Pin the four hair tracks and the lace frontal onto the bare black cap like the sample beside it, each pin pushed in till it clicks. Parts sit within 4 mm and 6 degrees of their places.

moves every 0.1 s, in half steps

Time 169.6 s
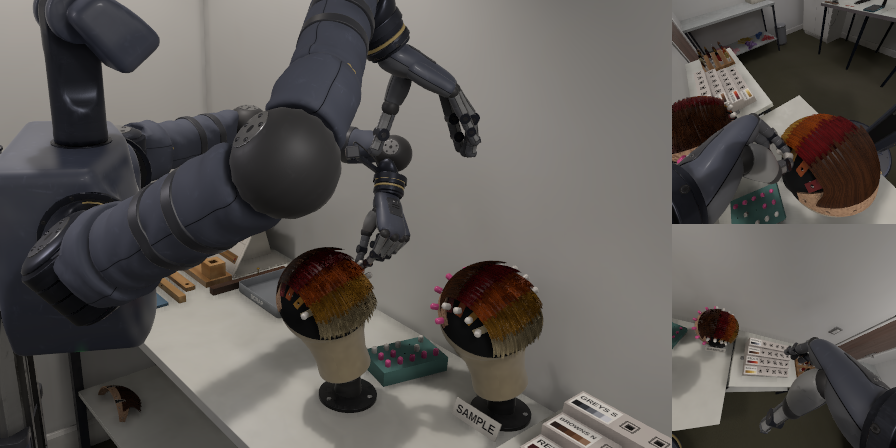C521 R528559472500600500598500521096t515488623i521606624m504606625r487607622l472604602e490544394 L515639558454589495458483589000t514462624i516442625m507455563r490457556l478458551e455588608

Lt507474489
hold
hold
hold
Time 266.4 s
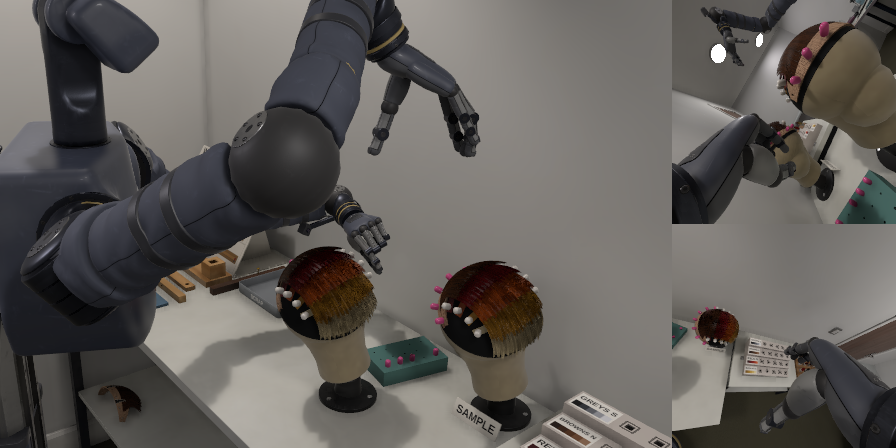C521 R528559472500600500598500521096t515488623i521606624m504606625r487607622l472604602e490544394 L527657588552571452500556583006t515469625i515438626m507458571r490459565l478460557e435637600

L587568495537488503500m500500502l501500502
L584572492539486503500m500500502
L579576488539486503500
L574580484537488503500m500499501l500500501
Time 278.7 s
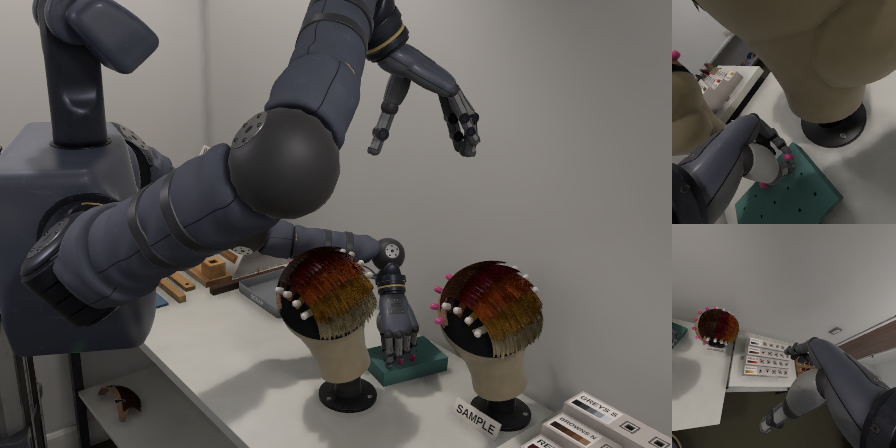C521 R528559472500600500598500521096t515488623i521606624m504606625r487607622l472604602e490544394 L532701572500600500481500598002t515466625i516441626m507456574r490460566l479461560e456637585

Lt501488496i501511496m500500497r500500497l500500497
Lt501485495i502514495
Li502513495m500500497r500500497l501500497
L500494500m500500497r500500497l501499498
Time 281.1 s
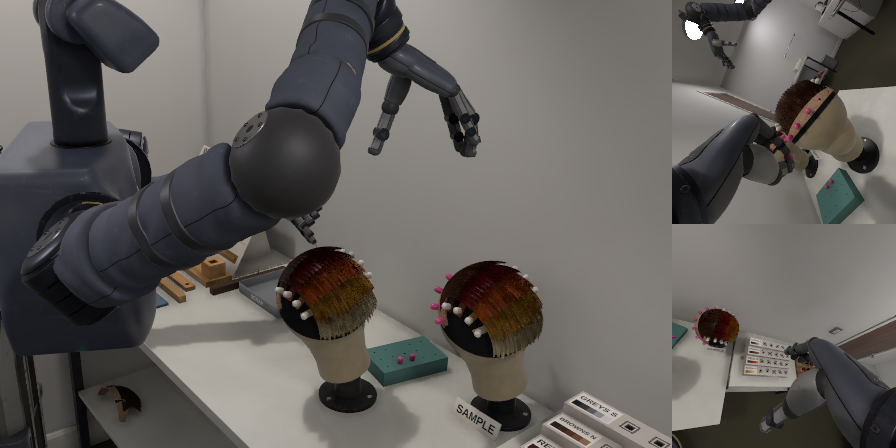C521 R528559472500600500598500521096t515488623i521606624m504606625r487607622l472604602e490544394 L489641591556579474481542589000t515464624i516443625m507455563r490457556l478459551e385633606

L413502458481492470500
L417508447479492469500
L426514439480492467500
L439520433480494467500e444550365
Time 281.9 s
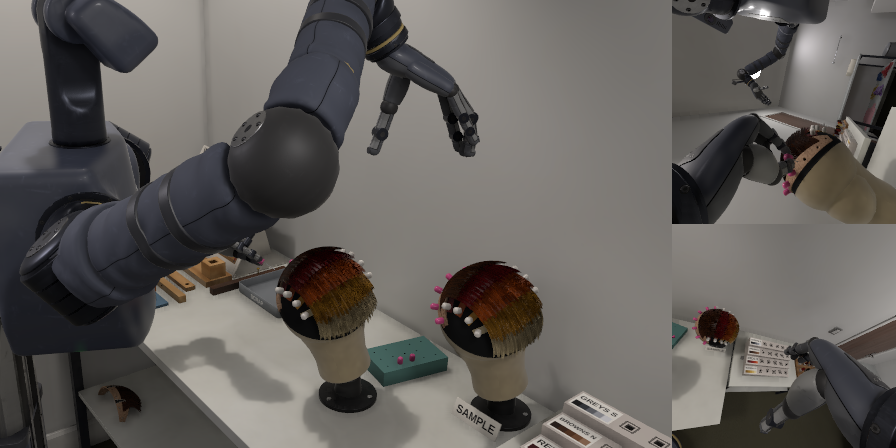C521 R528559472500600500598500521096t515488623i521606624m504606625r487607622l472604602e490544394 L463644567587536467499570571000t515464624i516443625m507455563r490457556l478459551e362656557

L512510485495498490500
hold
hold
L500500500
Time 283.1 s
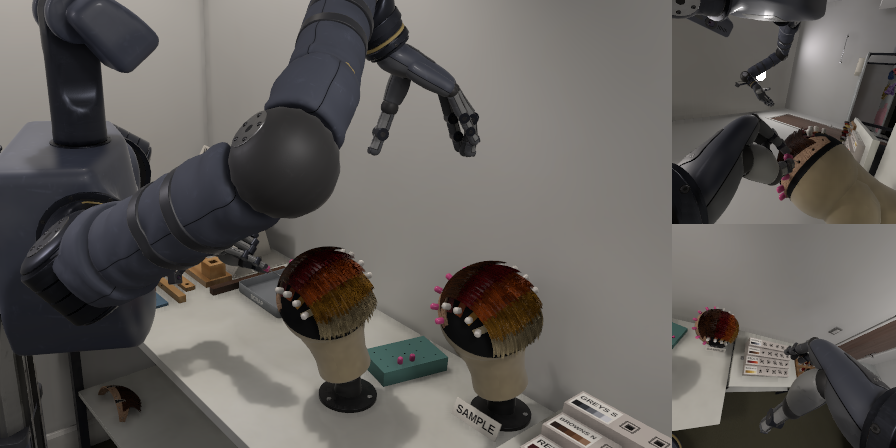C521 R528559472500600500598500521096t515488623i521606624m504606625r487607622l472604602e490544394 L466647565589531466502572570000t515464624i516443625m507455563r490457556l478459551e364658554

L510502497
L510502497
L508504496
L505504498
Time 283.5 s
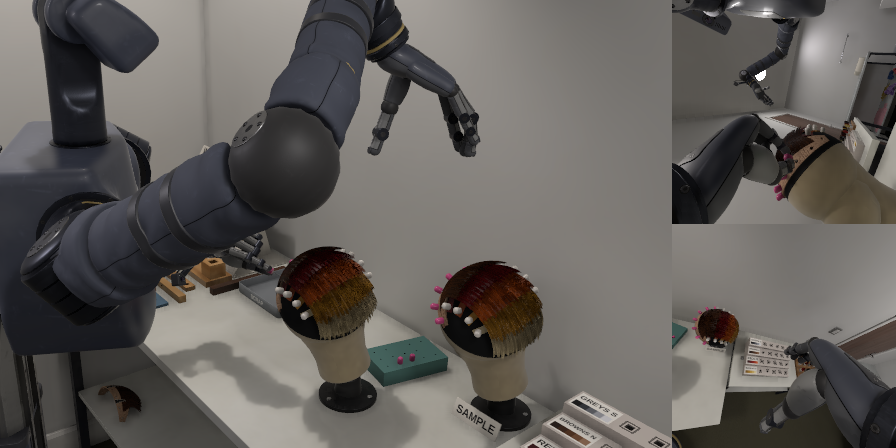C521 R528559472500600500598500521096t515488623i521606624m504606625r487607622l472604602e490544394 L468647564589531466501572570000t515464624i516443625m507455563r490457556l478459551e366659555

hold
hold
L507502498
L514506497t503480492i504520491
L517508495t503474489i505526488
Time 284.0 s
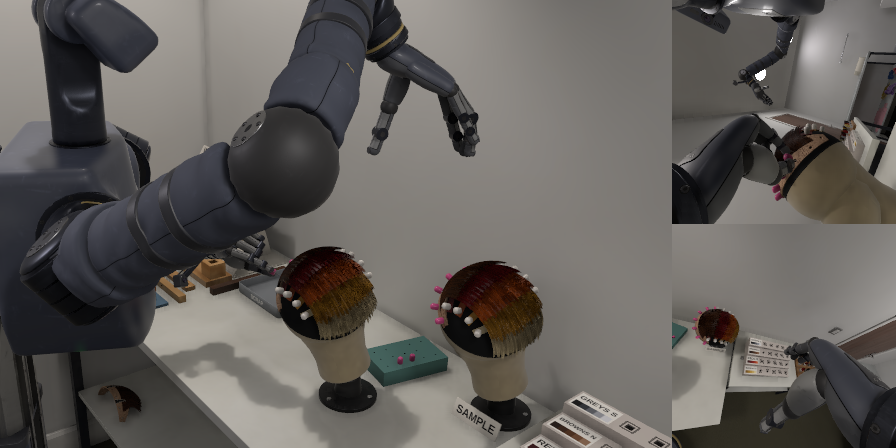C521 R528559472500600500598500521096t515488623i521606624m504606625r487607622l472604602e490544394 L470648563589531466501572570000t515464624i516443625m507455563r490457556l478459551e367659555

L519508494i505526487
L519508494500500500500
L521508495
L522508493
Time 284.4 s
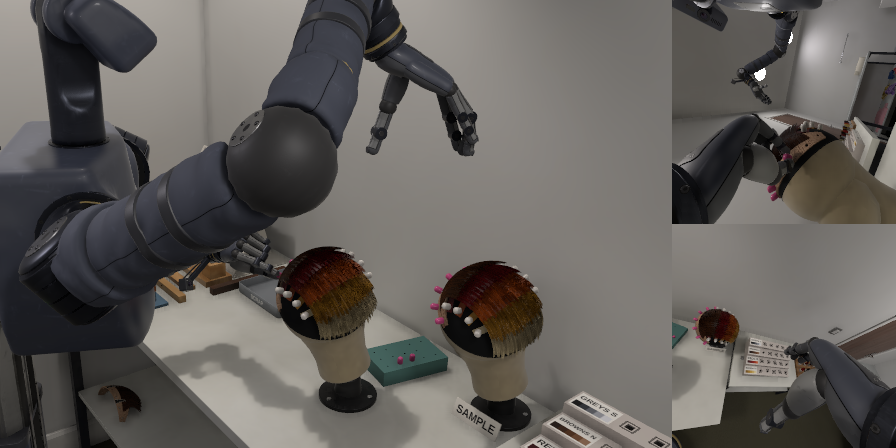C521 R527559472500600500598500521096t515488623i521606624m504606625r487607622l472604602e490544394 L473649562589531466502572570000t514463624i516443625m507455563r490457556l478459551e369660555

L522508493t505474489
L517506495
hold
hold
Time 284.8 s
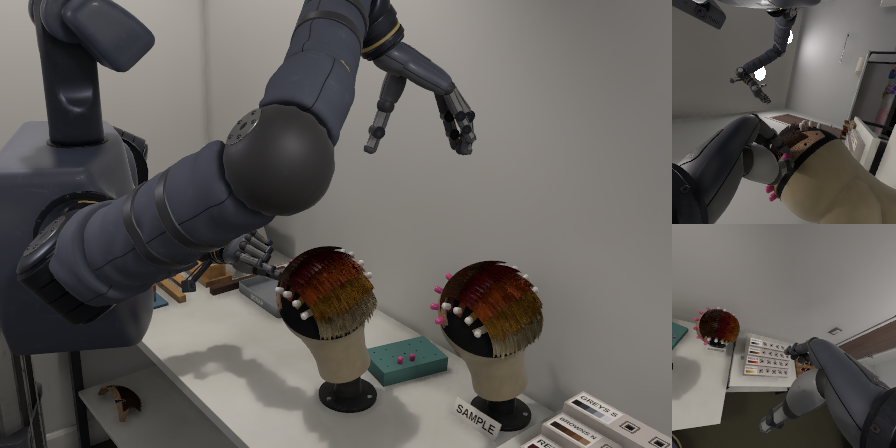C521 R526559472500600500598500521096t515488623i521606624m504606625r487607622l472604602e490544394 L474649562589531466502572570000t514463624i516443625m507455563r490457556l478459551e370661555

hold
L507502498t502486495i502514495
R507502498 L500498500t499500500i500501500
L500498500t500501500i500499500
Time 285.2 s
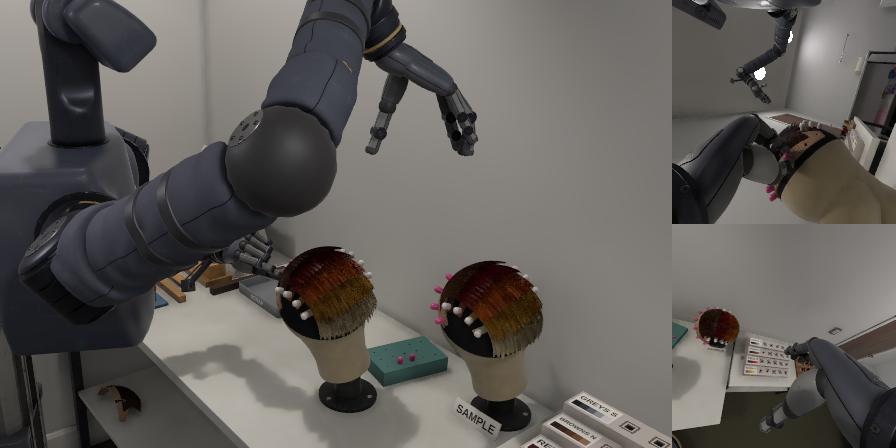C521 R527559472500600500598500521096t515488623i521606624m504606625r487607622l472604602e490544394 L473649562589531466502572570001t514464624i516443625m507455563r490457556l478459551e370661555

L500498500t500502500i500498500
L490496503t500502500i500498500
L478492509
L469488521508504501500
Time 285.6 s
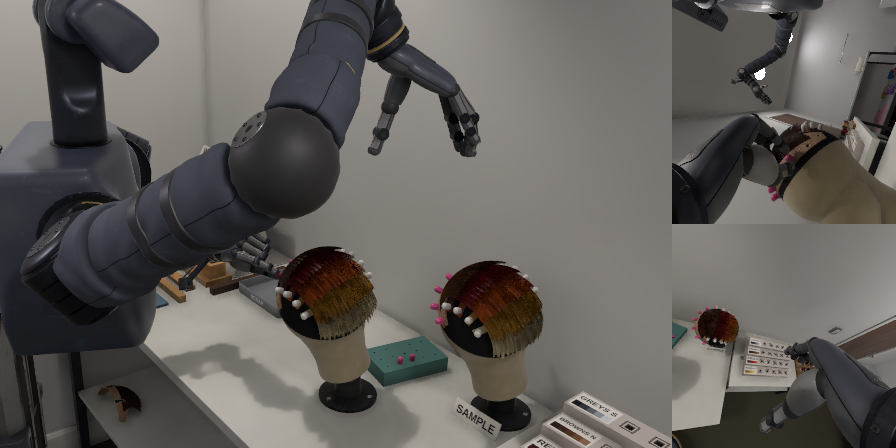C521 R528559472500600500598500521096t515488623i521606624m504606625r487607622l472604602e490544394 L471648563589531466502572570004t514467624i516440625m507455563r490457556l478459551e368660555

R499500502 L468486537516508504500t501501500i500499500m500502503r500502503l500501502e482480549
R499500502 L486494557524514504500i500498500m500502504r500503504l501502505e501478581
L510504574530516506500m499501508r500500505l500501504
L539516582533516508500i499499500r500501503
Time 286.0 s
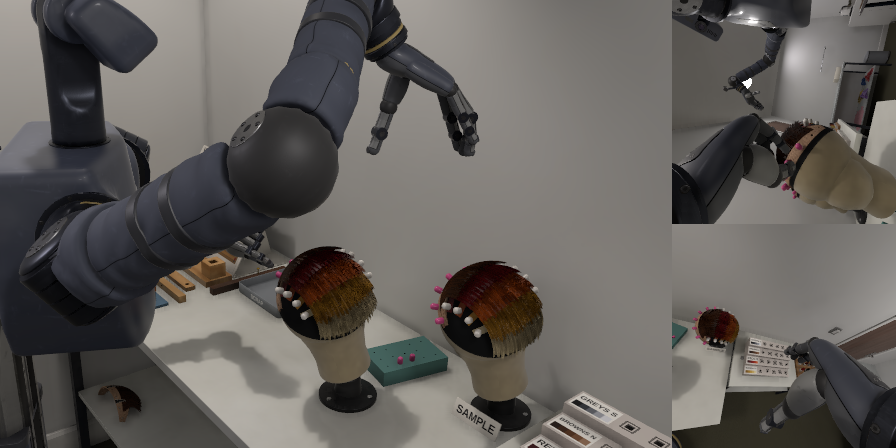C521 R527559472500600500598500521096t515488623i521606624m504606625r487607622l472604602e490544394 L468647574584540464506559580005t515468624i516439625m507457568r490459560l478460555e369656570

L559524579533516508500r500500502l500500502
L574532567532516505500m500500502r500500502
L582538557532514505500m500500502r500500502
L588542544530512506500m500500502r500500502l500500502e588474570
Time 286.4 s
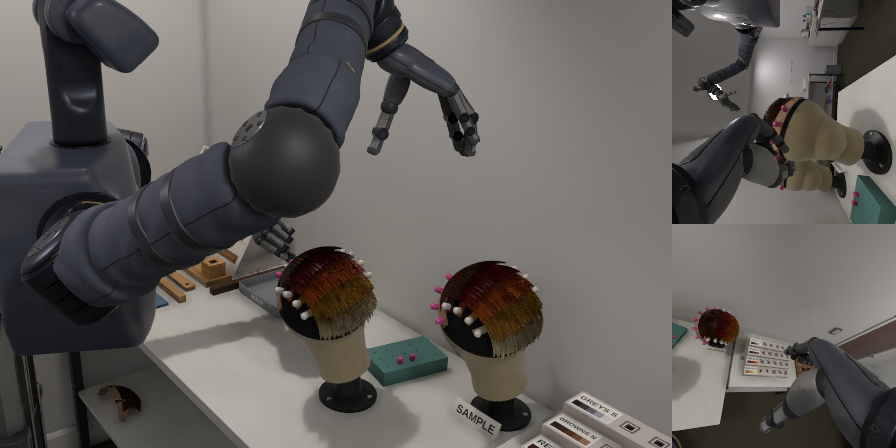C521 R528559472500600500598500521096t515488623i521606624m504606625r487607622l472604602e490544394 L483655589578552465515539591005t515468624i515438625m506457572r490459563l478460557e386651590

L593544531528512506500r500500502
L596548516526512505500r500500502
L597550503524510504500l501500501
L595552490521508506500r500501501
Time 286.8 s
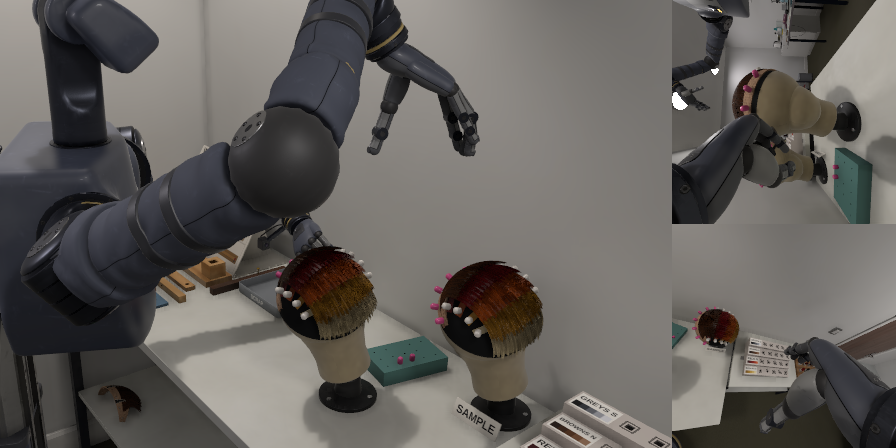C521 R528559472500600500598500521096t515488623i521606624m504606625r487607622l472604602e490544394 L503665594573561469522522595005t515468624i515438625m506457574r490459565l478460559e407647598

L593554478519508505500l501501501
L589556466518508502500
L585558458516508502500
L581558451514506503500
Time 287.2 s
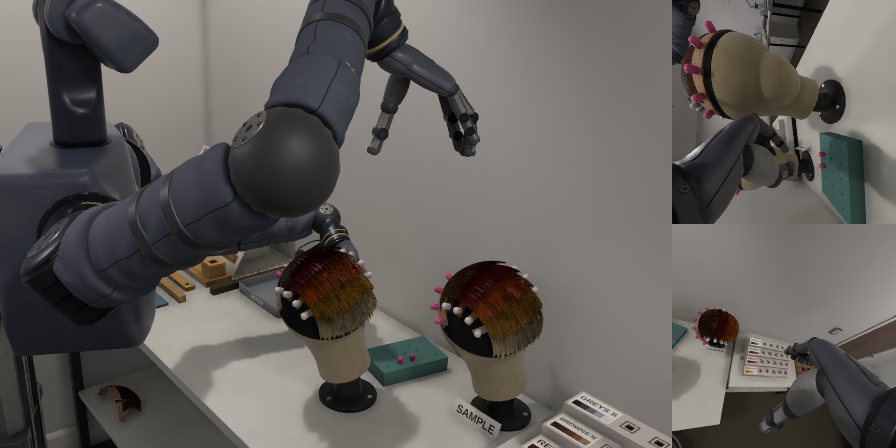C521 R528559472500600500598500521096t515488623i521606624m504606625r487607622l472604602e490544394 L520676589570566472527511596005t515468624i515438625m506457574r490460566l479461560e427647595

L575558446514506503500
L561558448512504502500
L546554455510504501500
L525542471508504501500
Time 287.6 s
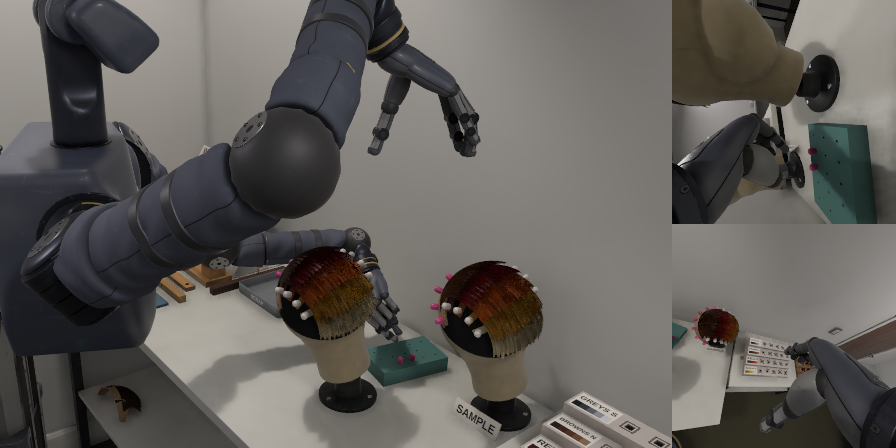C521 R528559472500600500598500521096t515488623i521606624m504606625r487607622l472604602e490544394 L536690577567570476532502595005t515468624i515438625m506457574r490460566l479461560e441647587

L512528485
L504514495502500501500
hold
hold
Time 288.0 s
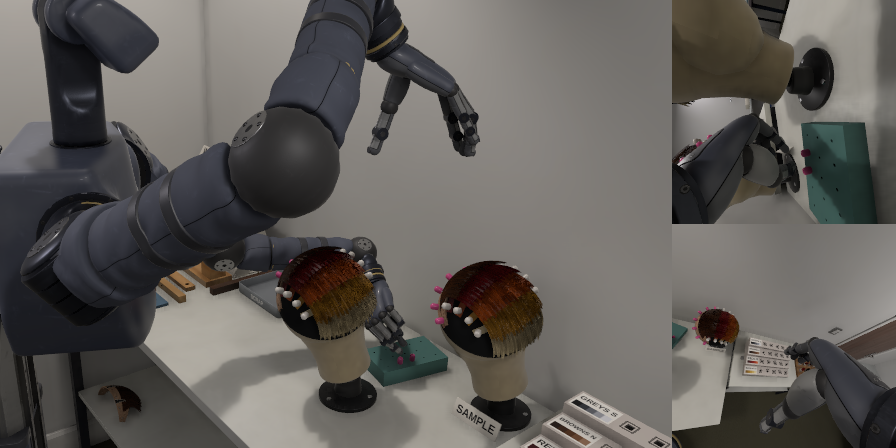C521 R528559472500600500598500521096t515488623i521606624m504606625r487607622l472604602e490544394 L538694575567571477533500595005t515468624i515438625m506457574r490460566l479461560e444646585

hold
hold
R500500500 L498508499
L497518501
L500526500
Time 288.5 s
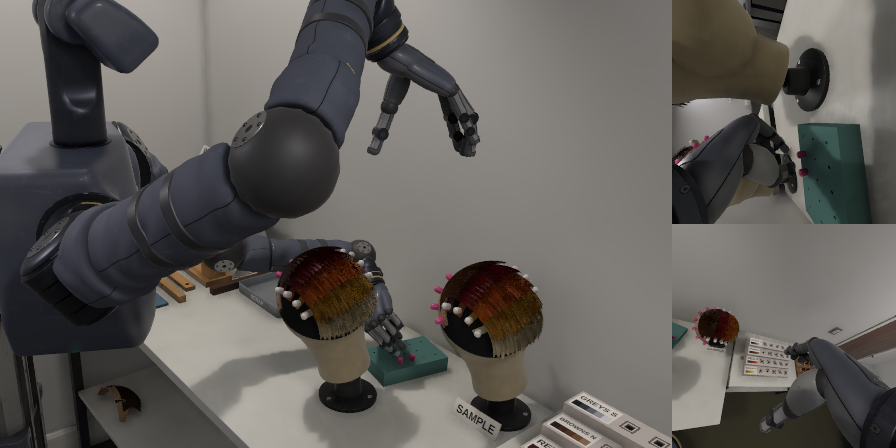C521 R528559472500600500598500521096t515488623i521606624m504606625r487607622l472604602e490544394 L537697575567571477533500595005t515468624i515438625m506457574r490460566l479461560e444647585

L500528500
L500526500501500498500
L500518500
L500508500
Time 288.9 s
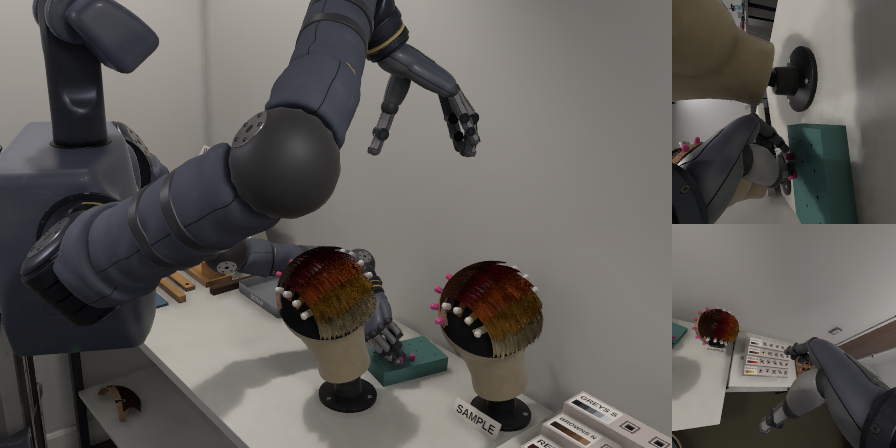C521 R528559472500600500598500521096t515488623i521606624m504606625r487607622l472604602e490544394 L537701575567570477533500594005t515468624i515438625m506457574r490460566l479461560e445647583

hold
hold
Lt500497500i500504500
Lt500496500i500505500
Li500505500
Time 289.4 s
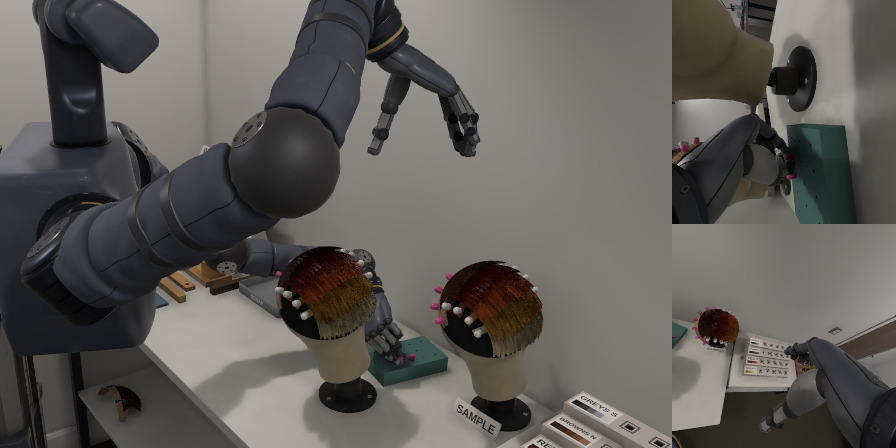C521 R528559472500600500598500521096t515488623i521606624m504606625r487607622l472604602e490544394 L537702575567570477533500594002t515466624i516441626m506457574r490460566l479461560e445647583

Lt501500500i500501500
Lt501495499i501506498l500500499
Lt501490497i502511496m500500497r500500497l500500498
L500498500t501486495i502514494l501500497
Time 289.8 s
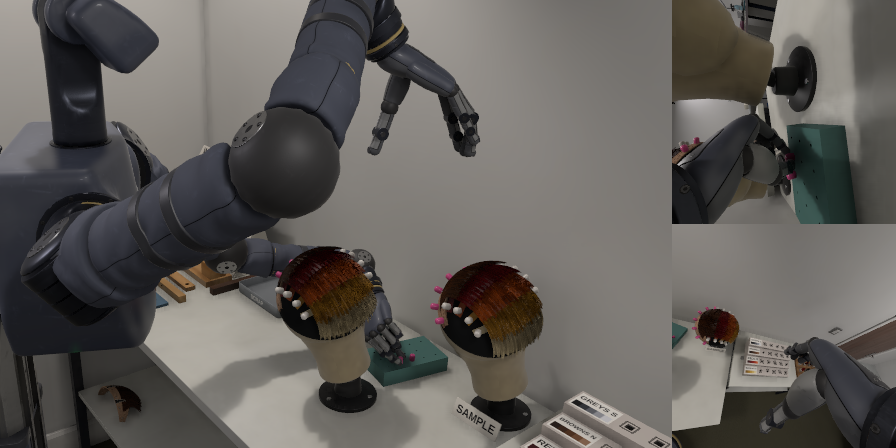C521 R528559472500600500598500521096t515488623i521606624m504606625r487607622l472604602e490544394 L537702575567570477533500595000t515465624i516443625m506457572r490460564l479461558e445647583

L500488500i502513495m500500497r500500497
L500474500t501486495i502513495m500500497r500500497l501499497
L498460499499500502500m500500497r500500497
L497452501498498506500m500500497r500500497l500500498
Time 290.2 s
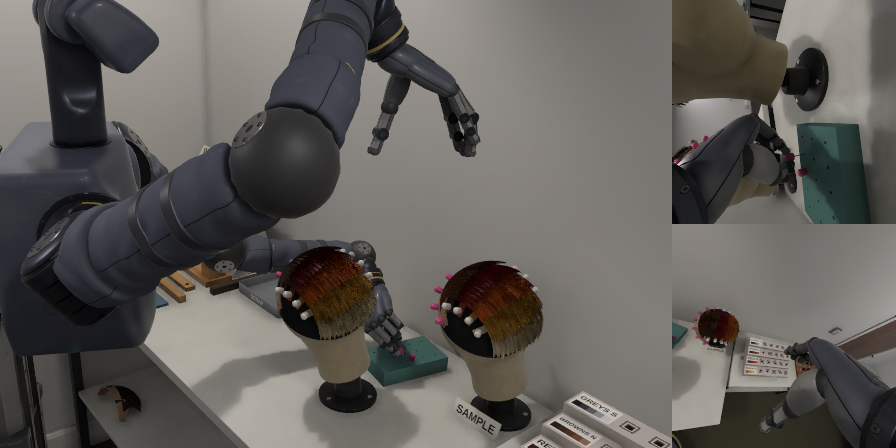C521 R528559472500600500598500521096t515488623i521606624m504606625r487607622l472604602e490544394 L537695575566571477532500595000t515465624i516443625m506456569r490460561l479460555e444647584

L497456503497496514500m500500497r500500497l500500498
L495462507494494523500
L490466509491492531500m500500497r500499498l500499498
L485470514490490535500
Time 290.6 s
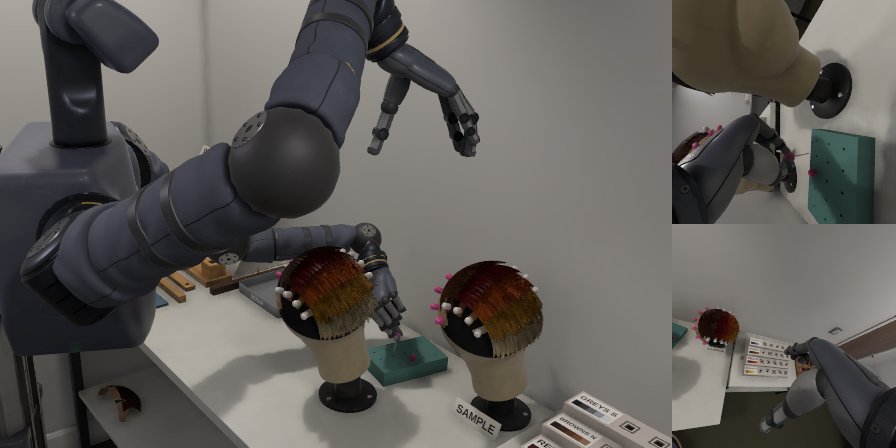C521 R528559472500600500598500521096t515488623i521606624m504606625r487607622l472604602e490544394 L535688577553581476526510596000t515465624i516443625m506456565r491460558l479460553e445644587

L478474515491490537500
L473478516491492537500m500499498r499499499l500499499
L471480517491492537500
L470484519491490537500
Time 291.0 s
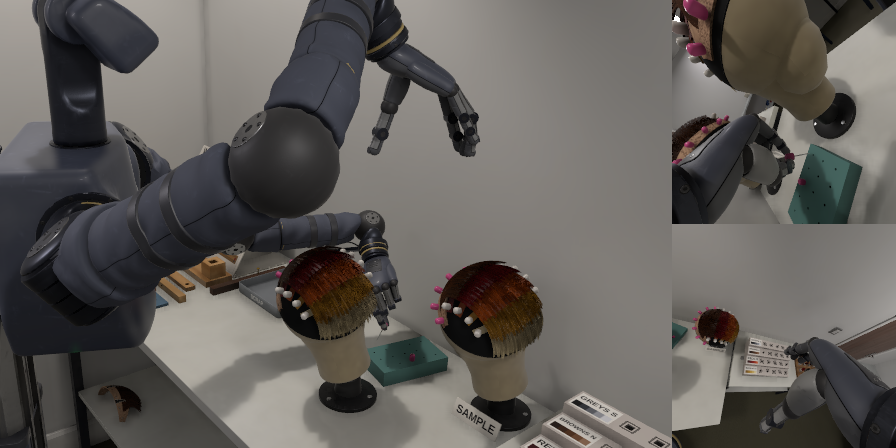C521 R528559472500600500598500521096t515488623i521606624m504606625r487607622l472604602e490544394 L528683581531591474515523596000t515465624i516443625m506455563r490459557l478459552e448639590

L471484517491490537500t502486496r500499499l500499499
L467488516489490536500
L467488516489490536500
L467488516491490537500r500498499
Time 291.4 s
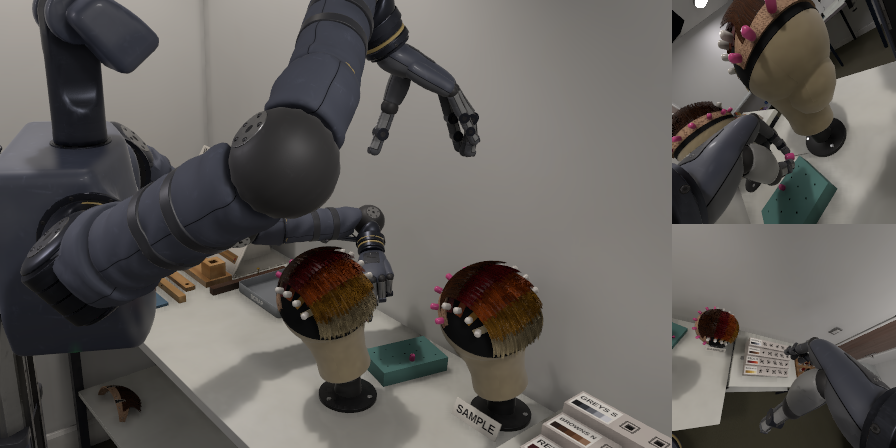C521 R528559472500600500598500521096t515488623i521606624m504606625r487607622l472604602e490544394 L520681584507595468500532595000t515465624i516443625m506455563r490458556l478458551e450636591

L467488514492492535500
L466492511492492535500
L464492511491490537500
L465492509491490537500
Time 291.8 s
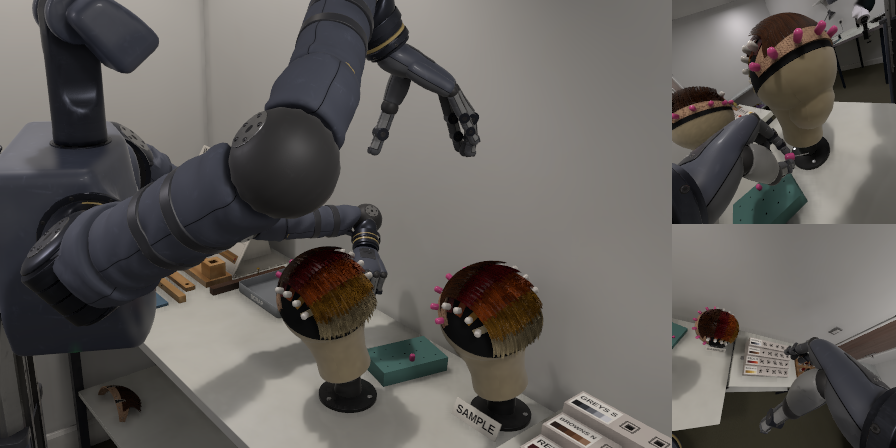C521 R528559472500600500598500521096t515488623i521606624m504606625r487607622l472604602e490544394 L512679586484591462484536592000t515465624i516443625m506455563r490457555l478458551e452633593

L465492509491492537500
L466494507491492537500
L468494507491490537500e498486512
L466494505492490535500e492484523
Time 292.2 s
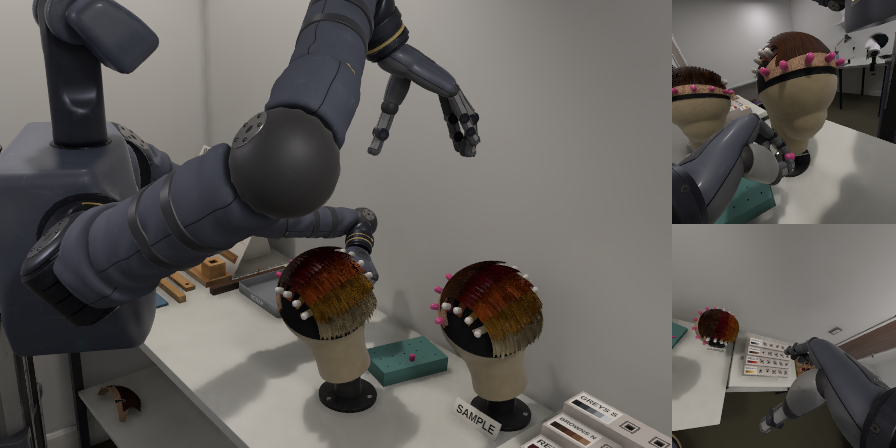C521 R528559472500600500598500521096t515488623i521606624m504606625r487607622l472604602e490544394 L504677588463581454468535588000t515465624i516443625m506455563r490457555l478458551e452631594

L466494507492490535500e490482522
L464494504491490537500e491484518
L467494503491490537500e492486516
L468494501491490537500e490490516
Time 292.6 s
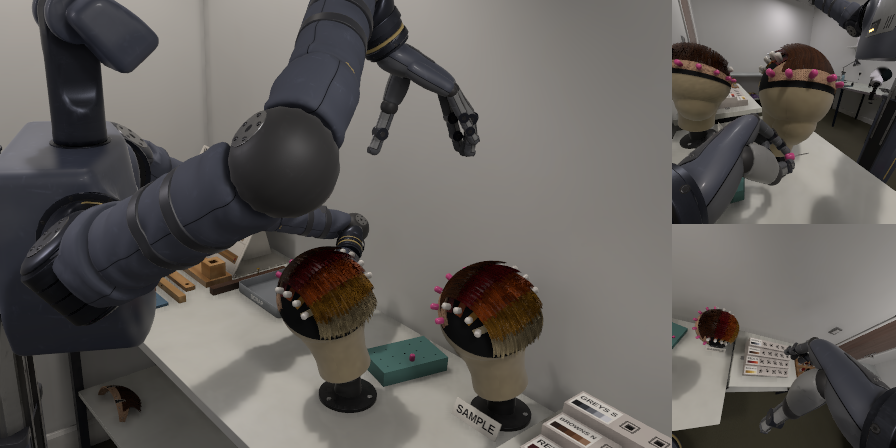C521 R528559472500600500598500521096t515488623i521606624m504606625r487607622l472604602e490544394 L496675588447565446453529583000t515465624i516443625m506455563r490457555l478458551e450628598

L467494499489490536500e486492516
L467494499490490535500e481496517
L467496497492490535500e479500516
L467496497491492537500e477500511
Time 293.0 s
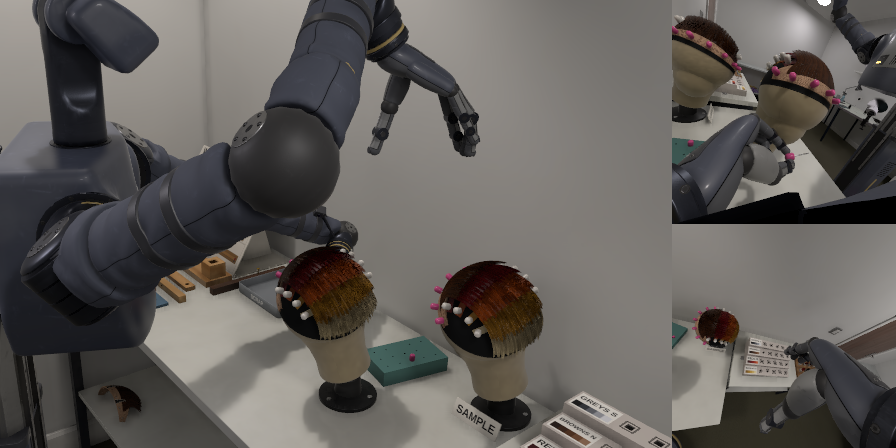C521 R528559472500600500598500521096t515488623i521606624m504606625r487607622l472604602e490544394 L488673588436545438440520577000t515465624i516443625m506455563r490457555l478458551e446627602

L467494497491490537500
L470494494490490535500
L481496495494494521500
hold
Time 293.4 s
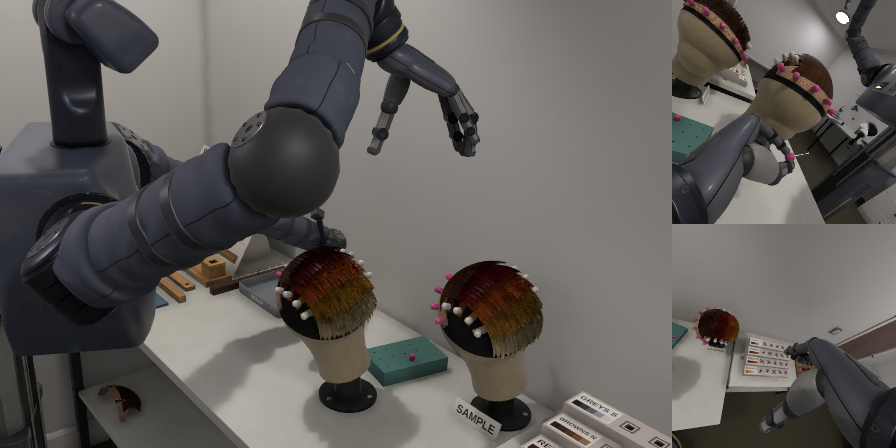C521 R528559472500600500598500521096t515488623i521606624m504606625r487607622l472604602e490544394 L483672587432529433433511573000t515465624i516443625m506455563r490457555l478458551e440628604

hold
hold
L488498498495496515500
L474496495492492529500
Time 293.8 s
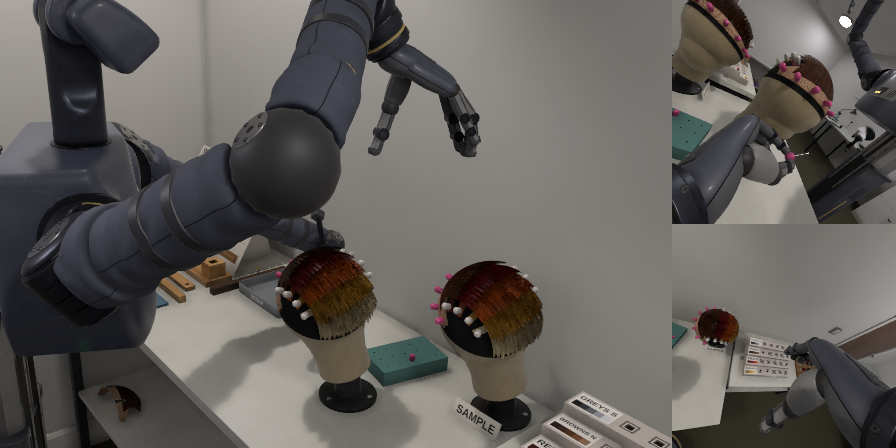C521 R528559472500600500598500521096t515488623i521606624m504606625r487607622l472604602e490544394 L481671586431522431431507572000t515465624i516443625m506455563r490457555l478458551e439629604

L467496492492490535500
L467494490491490537500
L470494489491490537500
L470494489491490537500
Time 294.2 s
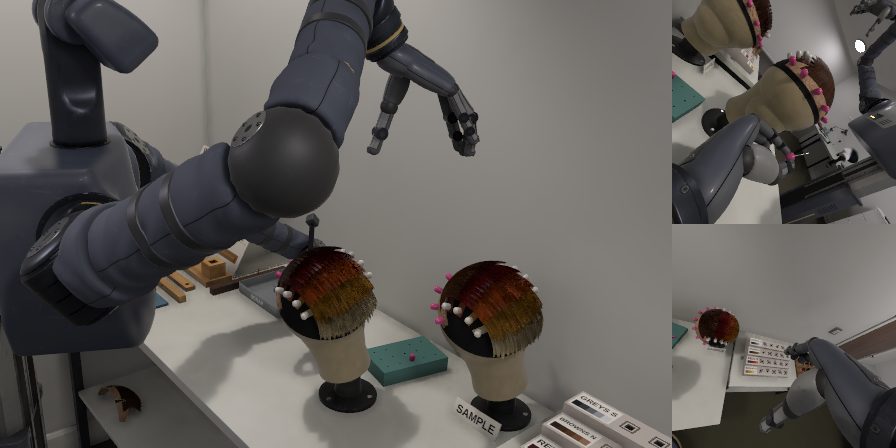C521 R528559472500600500598500521096t515488623i521606624m504606625r487607622l472604602e490544394 L475669584433499425426492566000t515465624i516443625m506455563r490457555l478458551e430630608

L471494487491490537500e457490519
L471494487491490537500e456494516
L471494487491490537500e448504509
L471494485492490535500e443510505
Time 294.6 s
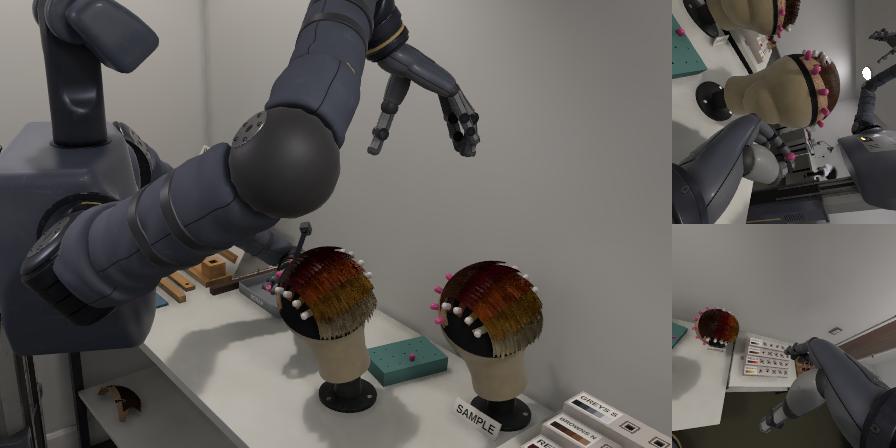C521 R528559472500600500598500521096t515488623i521606624m504606625r487607622l472604602e490544394 L469667581443476422426475562000t515465624i516443625m506455563r490457555l478458551e420630611

L472492484492490535500t503485495i502512496e443508505
L474492482491490537500e444504503
L474492482491490537500e444500503
L474492482491490537500e442498501
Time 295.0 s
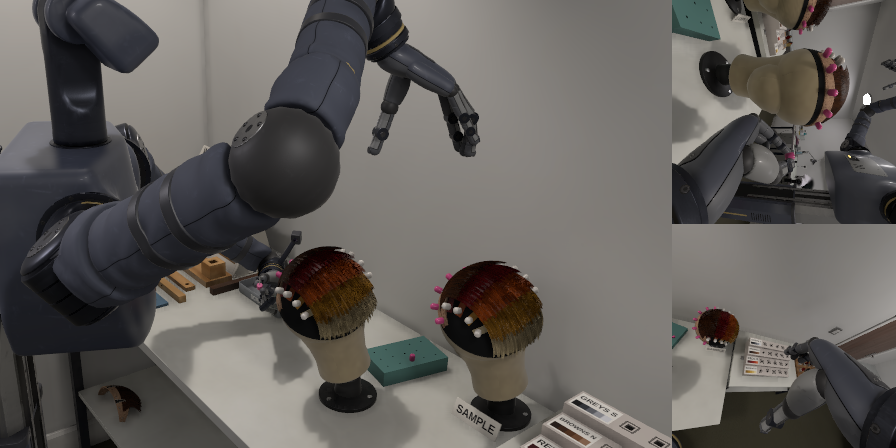C521 R528559472500600500598500521096t515488623i521606624m504606625r487607622l472604602e490544394 L464664577458458420430459559000t516464624i516442626m506455563r490457555l478458551e407630612

L474492482491490537500e442496501
L475492480492492535500e445494499
L477490481492492535500e445490499
L478490479491490537500e446486497
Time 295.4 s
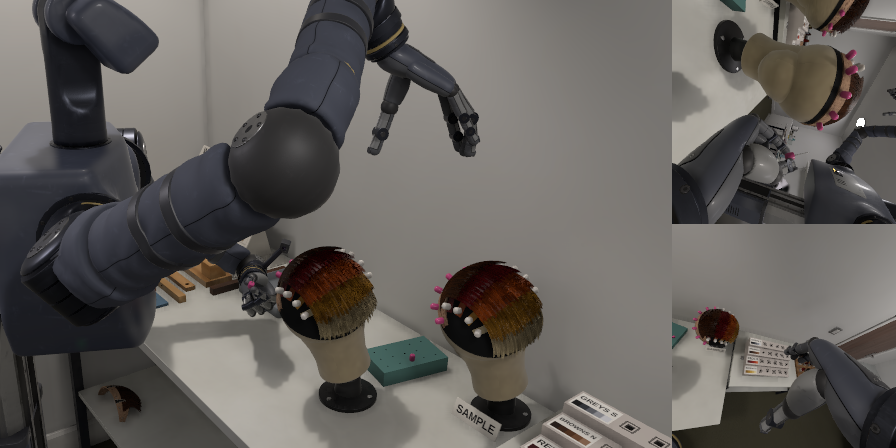C521 R528559472500600500598500521096t515488623i521606624m504606625r487607622l472604602e490544394 L459662573477444421440445557000t516464624i516442626m506455563r490457555l478458551e395629612

L478490479491490537500t501487495i502514495e448484498
L480490478492490535500e449480499
L482490479492490535500e451484495
L482490479491490537500e450482493
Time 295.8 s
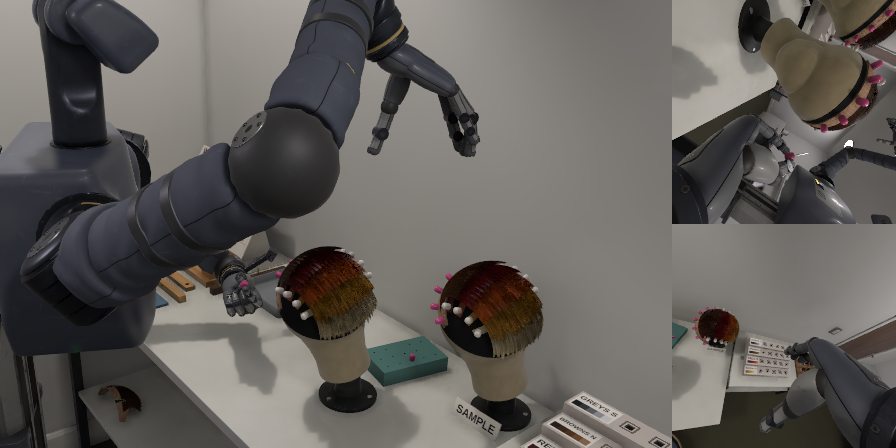C521 R528559472500600500598500521096t515488623i521606624m504606625r487607622l472604602e490544394 L456659569499435424452433557000t515464624i516442626m506455563r490457555l478458551e383625611

L483490477491490537500e450482491
L485488476492490535500e451480489
L487488476492490535500e455482488
L489490477491490537500e457478489
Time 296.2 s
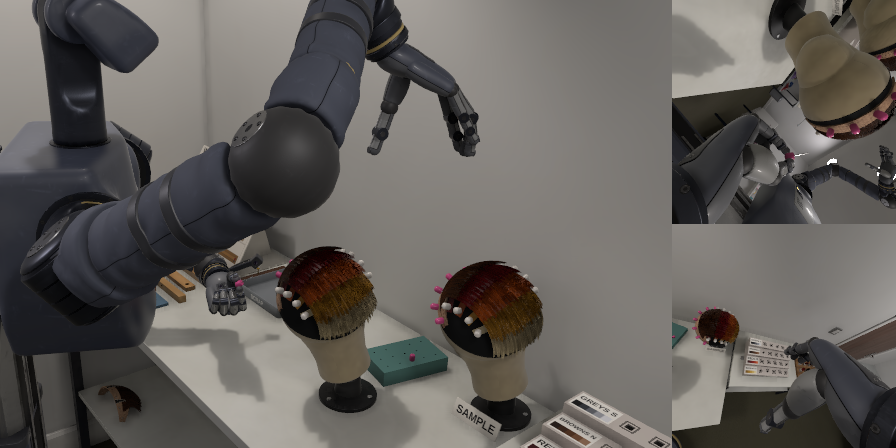C521 R528559472500600500598500521096t515488623i521606624m504606625r487607622l472604602e490544394 L454657564520434428465426558000t515464624i516442626m506455563r490457555l478458551e373620609

L491490478491490537500e461476490
L494488476492490535500e465474492
L497490478492492535500e464480487
L499490478491492537500e464490481
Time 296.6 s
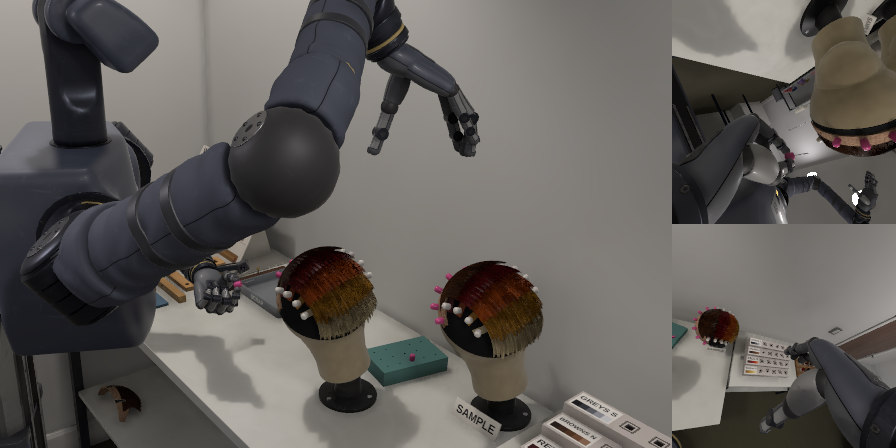C521 R528559472500600500598500521096t515488623i521606624m504606625r487607622l472604602e490544394 L454655559545439435484423561000t515464624i516442626m506455563r490457555l478458551e365615607

L503490480491490537500e461492478
L506490479491490537500e467492480
L511492481492490535500e471494481
L516494485492490535500e480498484
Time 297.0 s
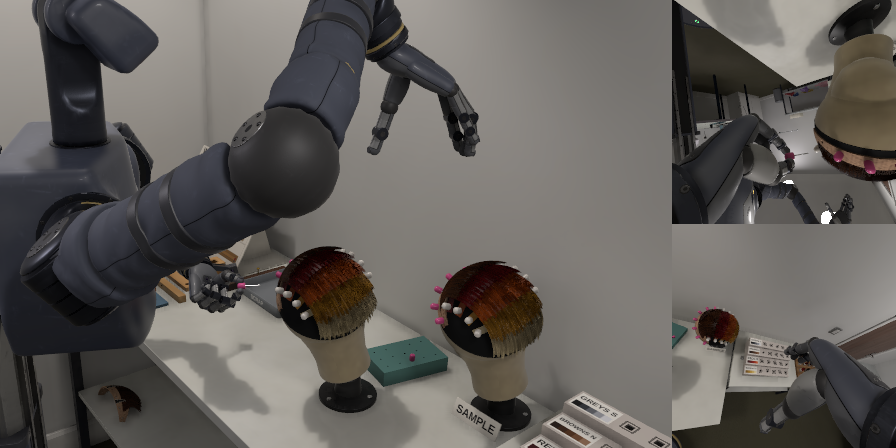C521 R528559472500600500598500521096t515488623i521606624m504606625r487607622l472604602e490544394 L456653555565451443500424565000t515464624i516442626m506455563r490457555l478458551e357614603

L519496490493492531500e488500492
L520496492492494527500e497502497
L517498495494494521500e502500501
L513500498497496514500e504502501
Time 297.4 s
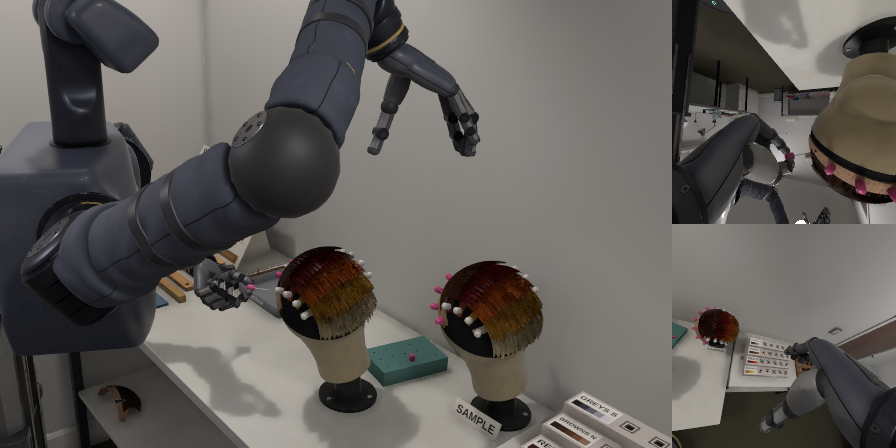C521 R528559472500600500598500521096t515488623i521606624m504606625r487607622l472604602e490544394 L461653554576462448511428569000t515464624i516442626m506455563r490457555l478458551e356614602

hold
L503500499499500502500
hold
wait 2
L502500501
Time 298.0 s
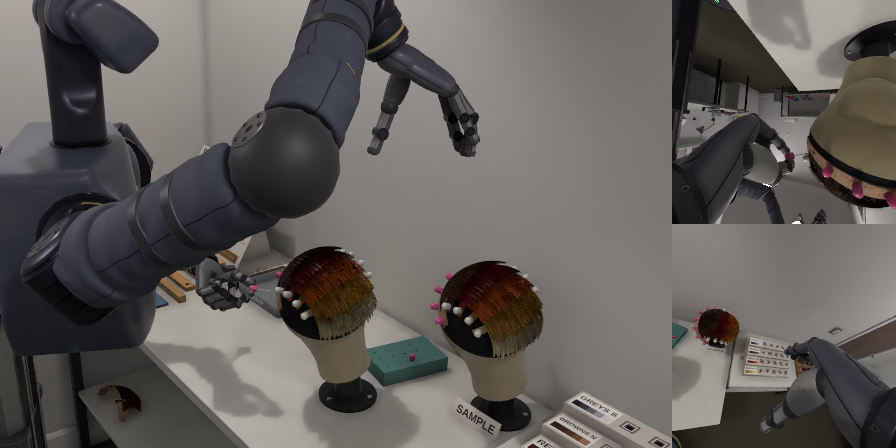C521 R528559472500600500598500521096t515488623i521606624m504606625r487607622l472604602e490544394 L461653554577463448512429569000t515464624i516442626m506455563r490457555l478458551e356614602

L506500500e499510496
L510500501e499518491
L511500500500498500500e499518491
L509502499e501516492
